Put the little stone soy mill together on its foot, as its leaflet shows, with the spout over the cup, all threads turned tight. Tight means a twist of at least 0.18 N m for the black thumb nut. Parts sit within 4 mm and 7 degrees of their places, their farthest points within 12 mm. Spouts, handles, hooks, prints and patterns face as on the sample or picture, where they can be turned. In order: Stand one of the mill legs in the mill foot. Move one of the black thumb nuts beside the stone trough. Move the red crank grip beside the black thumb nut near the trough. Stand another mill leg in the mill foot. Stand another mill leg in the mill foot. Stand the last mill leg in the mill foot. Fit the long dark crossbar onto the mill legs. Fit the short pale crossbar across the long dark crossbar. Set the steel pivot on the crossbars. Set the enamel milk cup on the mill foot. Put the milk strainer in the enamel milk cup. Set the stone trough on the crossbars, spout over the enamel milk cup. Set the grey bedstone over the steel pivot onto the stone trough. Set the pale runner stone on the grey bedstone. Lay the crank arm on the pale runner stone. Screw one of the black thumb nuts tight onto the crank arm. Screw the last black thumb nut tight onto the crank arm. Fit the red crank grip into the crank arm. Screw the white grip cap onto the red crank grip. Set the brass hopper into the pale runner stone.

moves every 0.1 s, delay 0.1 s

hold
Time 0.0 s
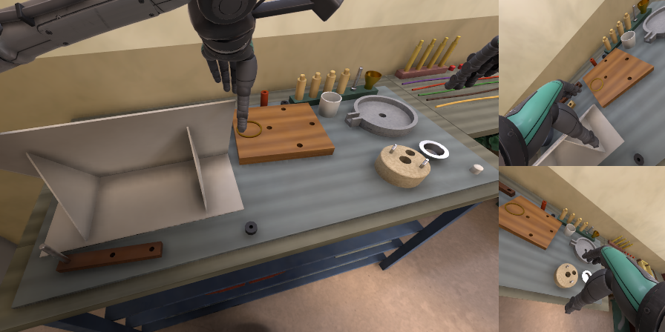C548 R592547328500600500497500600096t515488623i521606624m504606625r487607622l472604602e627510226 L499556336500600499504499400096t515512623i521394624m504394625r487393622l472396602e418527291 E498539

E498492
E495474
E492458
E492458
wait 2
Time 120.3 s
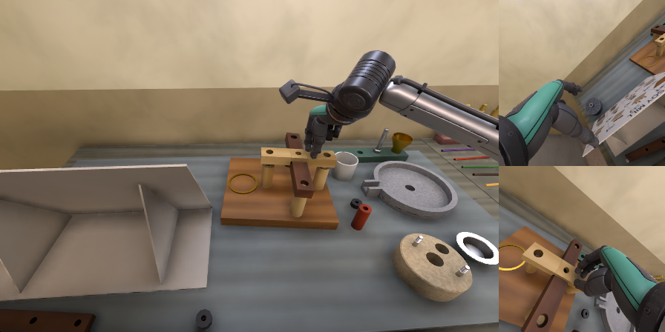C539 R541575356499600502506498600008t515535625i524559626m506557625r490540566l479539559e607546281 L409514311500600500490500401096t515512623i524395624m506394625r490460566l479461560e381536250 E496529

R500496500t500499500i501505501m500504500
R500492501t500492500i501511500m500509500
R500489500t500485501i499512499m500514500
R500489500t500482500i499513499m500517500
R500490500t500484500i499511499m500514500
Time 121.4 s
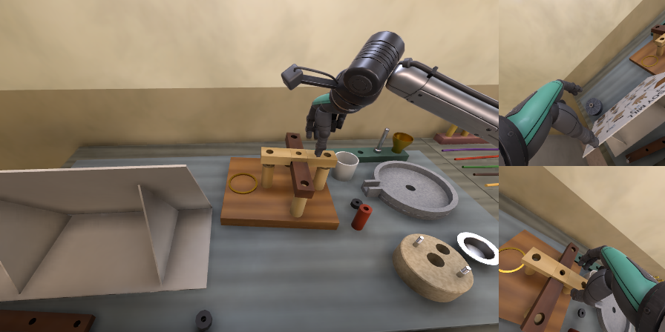C539 R541569356499600502506498600051t515514624i524580625m506579626r490540566l479539559e606544281 L409514311500600500490500401096t515512623i524395624m506394625r490460566l479461560e381536249 E496529

hold
hold
R500501500
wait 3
R500497500 L500497499
R500489499501500500500e496502499 L500490498e501491499
R500479499e492501498 L500480498501500500500e502483498
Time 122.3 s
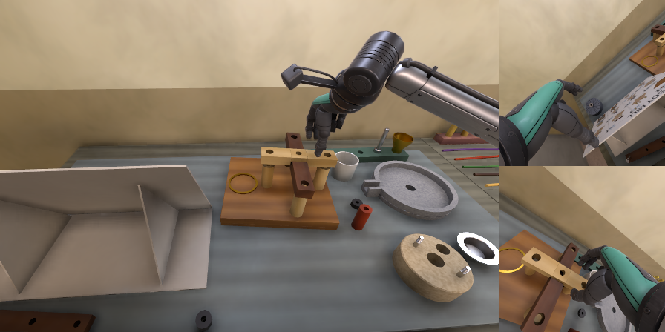C539 R541569356499600502506499600051t515514624i524580625m506579626r490540566l479539559e606544281 L409514311500600500490500401096t515512623i524395624m506394625r490460566l479461560e381536250 E496529

R500472498e489497497 L501473497e504477500
R500474498e489494497 L501474498e505478501
R500477500e489492497 L500476500e504478500
R501481501e491491496 L500480502e503479498
R500482501e491491496 L500482502e503480498
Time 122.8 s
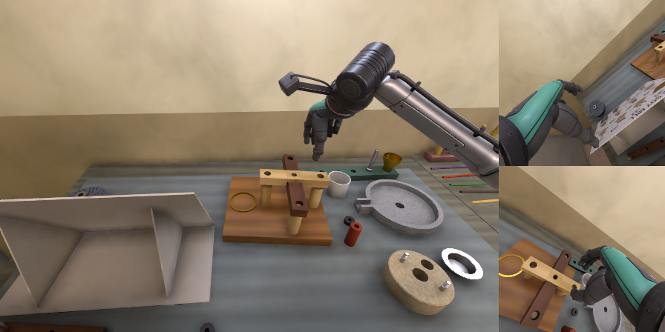C536 R540569362499600502505498600051t515514624i524580625m506579626r490540566l479539559e600556286 L408514316500600501490501401096t515512623i524395624m506394625r490460566l479461560e382538256 E496529

R500483501e490492496 L500483501e503481498
R500487500e489495495 L500487501e501483495
R500495500e490502496 L500495502499500500500e500490495
R500501501499500500500e494505498
hold
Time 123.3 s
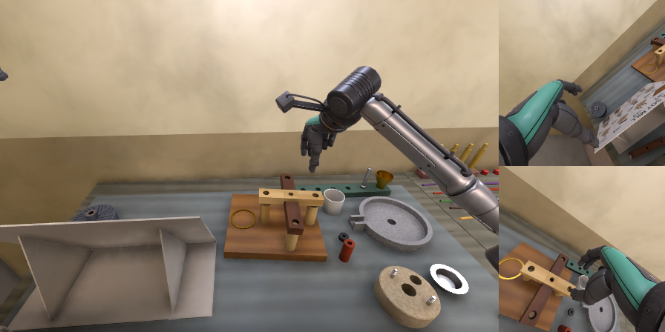C534 R540574366499600502505498600051t515514624i524580625m506579626r490540566l479539559e595564289 L408519321500600500490500401096t515512623i524395624m506394625r490460566l479461560e383540258 E496529

hold
hold
hold
B500496500
R500499499 B500487500
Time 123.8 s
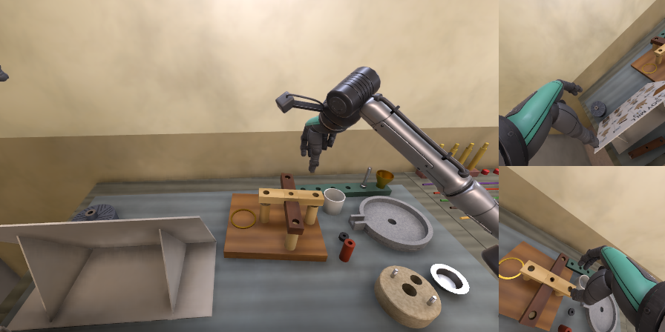C534 R540574366499600501505499600051t515514624i524580625m506579626r490540566l479539559e594564288 L408518321500600500490500401096t515512623i524395624m506394625r490460566l479461560e383540258 E496529

B500476500
B500467500
L507497500 B500458500
B499451500
B499445500
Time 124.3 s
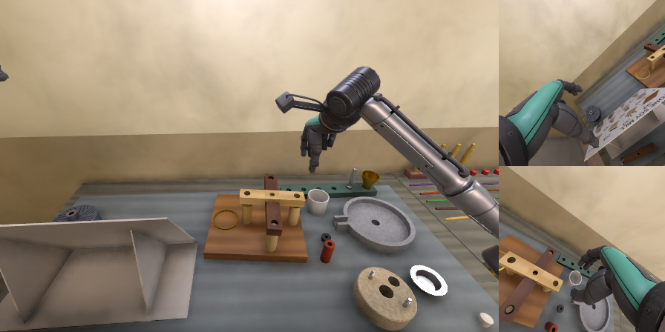C534 R540574366499600501505499600051t515514624i524580625m506579626r490540566l479539559e592564288 L408518321500600500490500401096t515512623i524395624m506394625r490460566l479461560e381540258 E496529

B500441500
B500438500
B500437500
B499438500
B500441500
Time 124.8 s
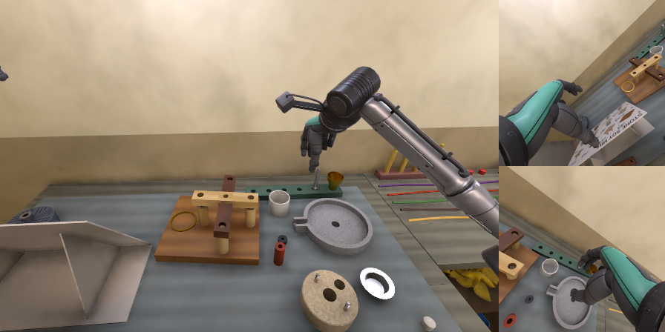C534 R540574366499600501505499600051t515514624i524580625m506579626r490540566l479539559e591564288 L408518321500600500490500401096t515512623i524395624m506394625r490460566l479461560e379540257 E496529

B500446500
B500452500
B499459500
B500467500
B500476500
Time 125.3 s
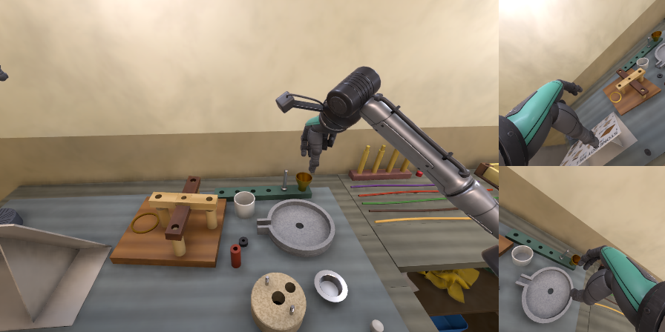C534 R540574366499600501505499600051t515514624i524580625m506579626r490540566l479539559e594564288 L408518321500600500490500401096t515512623i524395624m506394625r490460566l479461560e382540258 E496529

B500487500
hold
hold
hold
hold
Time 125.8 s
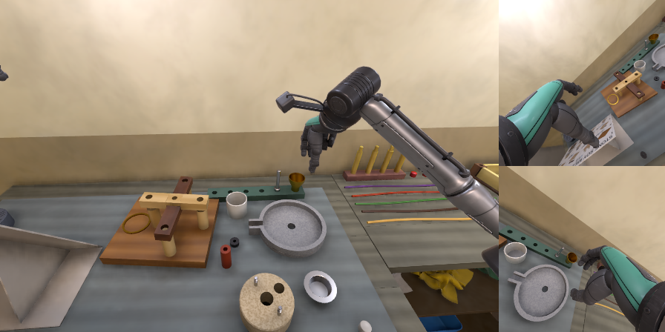C534 R540573366499600501505499600051t515514624i524580625m506579626r490540566l479539559e595564288 L408518321500600500490500401096t515512623i524395624m506394625r490460566l479461560e383540258 E496529

hold
R495502499500500501500 L506505502500502500500t500498501i500505501m500502500e497500494
R484505499500500502500 L508513504500503500500t500493501i500511501m500508500e493500487
R470510498500500504500 L511525506500506500500t500489501i500514501m500512500e490502480
R460514497500500506500 L516535509500509500500t500488501i500512500m500512500e492508483
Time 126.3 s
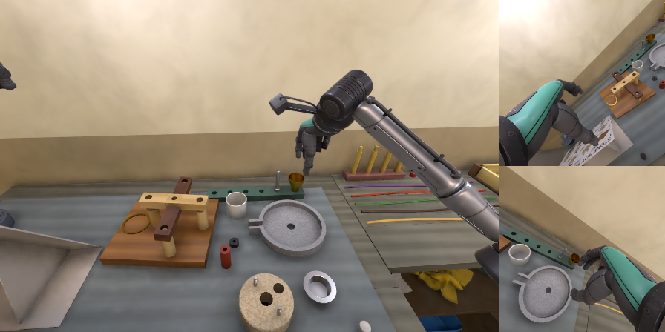C534 R537575366497600501505499600051t515514624i524580625m506579626r490540566l479539559e592565289 L410521322500600500487500401096t515510624i524400625m506396625r490460566l479461560e381540255 E496529

R452516497500499507500 L522541512500511500500t500488500i500511500m500512500e495513487
R449519497500499507500i500499500 L526546514500511500500t500488500i500511500m500512500
R448518497500500508500 L527546514500512500500t500488500i500511500m500512500
R447519496500500508500 L526547513500512500500t500488500i500511500m500512500
R447518497500500508500 L525547513501512499500t500489500i500512500m500512500e504522500
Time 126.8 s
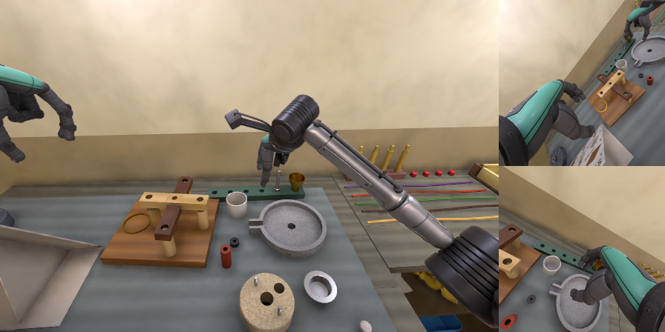C534 R509584364484599501505500600051t515514624i524579625m506579626r490540566l479539559e580571292 L423545329499600499467499406055t515489624i524421626m506418625r490460566l479461560e379546250 E496529

R447519496500499508500 L525547513501512499500t500490500i500512500m500512500
R448518496501499508500 L526547513500512500500t500490500i500513500m500512500
R449518496501500508500 L526547513500512500500t500490500i500513500m500512500
R455516497500500507500e473505500 L526547513500512500500t500490500i500506500m500512500
R462514497500500506500e478503500 L525547513501512500500t500489500i500505500m500505500
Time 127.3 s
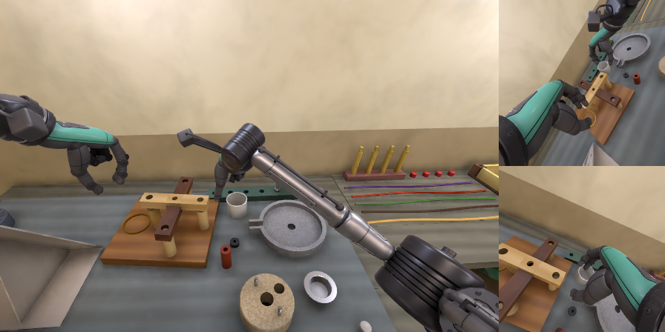C534 R481595363471596501504500600051t515514624i524579625m506579626r490540566l479539559e563577293 L436570336500600499447499415021t515474625i524440626m506436626r490460566l479461560e383558252 E496529

R473508499 L525546513501512500500t500493500m500505500
R484505499501500503500 L525545513500511500500t500493498i499506498m500504498r500500499l500500499
R493502499 L522539512500510500500t500499500i500501500m500502500r501500500
L519532509501508500500t500493498i499503499m500503499r500500499
L513523506501506500500t501483494i499507497m500507497r500500498l501499498
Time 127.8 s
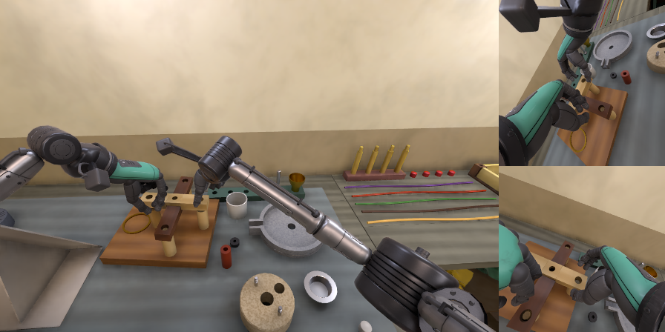C534 R471598362466594501504500600051t515514624i524579625m506579626r490540566l479539559e556578292 L449593342499600499431499428006t515464624i524444625m506443625r490460566l478461559e390568257 E496529

L508514503t500499500i500500499m500501500r500500501l501500500
L503506502i501497501m500498501r500500501
L501502500500501500500
Li500498501
hold
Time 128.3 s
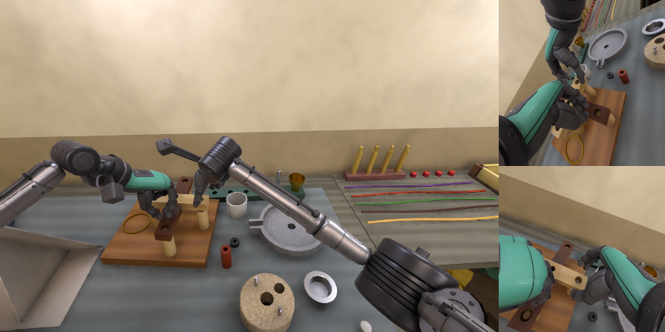C534 R471598362466594501504500600051t515514624i524579625m506579626r490540566l479539559e556578292 L451599344499600500428499431003t515462624i524444625m506444625r490460566l479461559e393571259 E496529

hold
L500499500
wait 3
R497504500499499500500 L500501500500499499500
R494508500499499499500 L500502500
R493511500 L499503500
R494511500t500503500i500497500m500497500 L499503500
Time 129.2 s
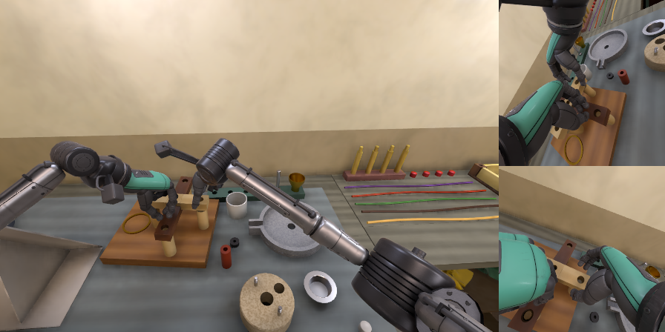C534 R469600362467594500503501600051t515514624i524579625m506579626r490540566l479539559e555578292 L451599344500600500428500431004t515462624i524443625m506444625r490460566l479461559e392571258 E496529

R496510500t500505500i500495500m500495500 L500504500
R497507500i500495500m500495500 L500503500
Rt500505500i500495500m500495500 L500502500
Rt500504500i500495500m500495500 L500502500
Rt500504500i500495500m500495500 L500502500
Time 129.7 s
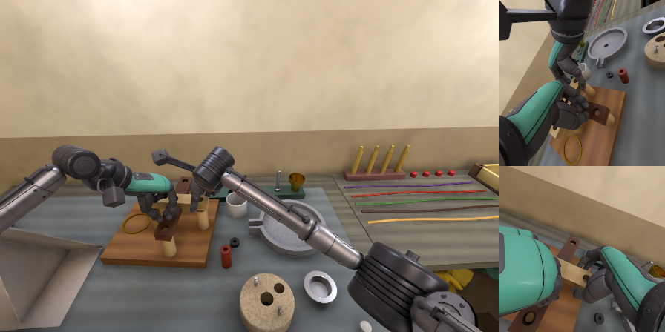C534 R468604362467594500503501600041t515519624i524574625m506574625r490540566l479539559e553579291 L451601344500600500428500430004t515462624i524443625m506444625r490460566l479461559e393572258 E496529

Rt500504500i500495500m500495500 L500502500
R500500500t500504500i499500500m500499500 Lt500501501
Rt501507498i499496499m500496498
Rt502524493i498487497m500488495r500500498l500500498
Rt504539484i498479493m499480491r500500497
Rt505543481i497476492m499478490l501500497 Lt499502500
Rm499477491r500500497
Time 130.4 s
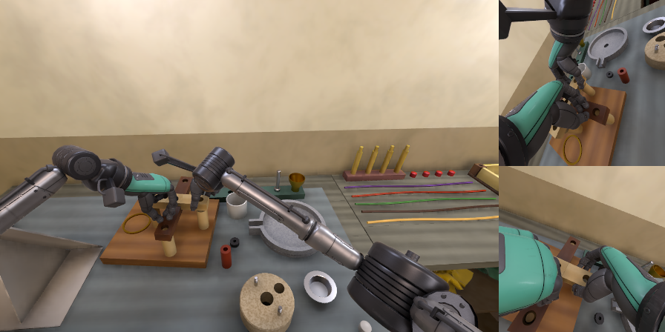C534 R467604362467594500503501600031t515524624i524569625m506569625r490540565l478539558e553579291 L451601344500600500428500430004t515462624i524443625m506444625r490460566l479461559e393572258 E496529

Ri497476492r500500497l501501498
Rl501500498
Rt505543480m499478490r500500497l500500498 Lt499502501
R500501500 L500504500
Rr500500497l500500498 L499506500
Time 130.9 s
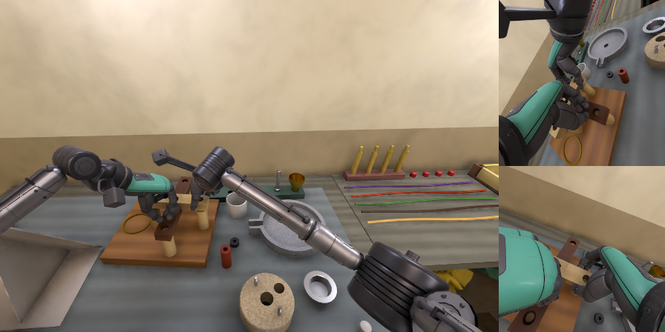C534 R467604362467594500503501600030t515524624i523569625m507569625r491540560l479540555e553579291 L451601344500600500428500430004t515463624i524443625m506444625r490460566l479461559e393572258 E496529

R500503500500500501500 L499509500
R500504501499499502500r499501498l500501498 L499511500
R501506501499499503500 L499512500
R501508501500500504500 L498512500t500503501
R501509500500500505500r500501499l500501499 L498513501
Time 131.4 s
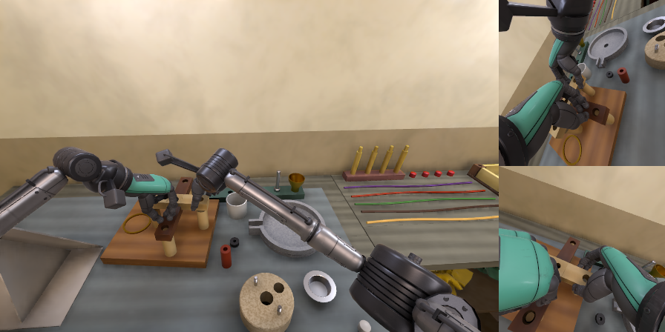C534 R468605363464593500502501600030t515525624i523569625m507569625r490540557l479540552e553580292 L451601345500600500428500430004t515462624i524443625m506444625r490460566l479461559e392572259 E496529

R501509500499500504500 Lt500504501
R501509501499500503500
R500509501499500502500r500502499
R500508501499500501500 Lt499505501
hold
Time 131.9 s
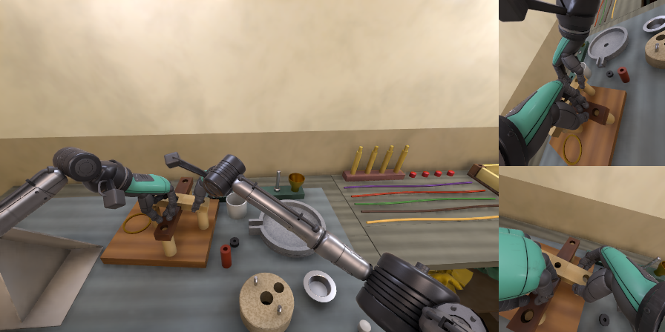C534 R468606363457590501502500600030t516525624i524569625m507569625r490542556l478541551e556582290 L451602345500600500428500430004t514463624i524443625m506444625r490460566l479461559e392572259 E496529

hold
Lt501504501
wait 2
R500503501
R500499500499500498500 Lt501504502
R499497500500500496500
R499496501500500494500 Lt501504502
R498495501500500493500
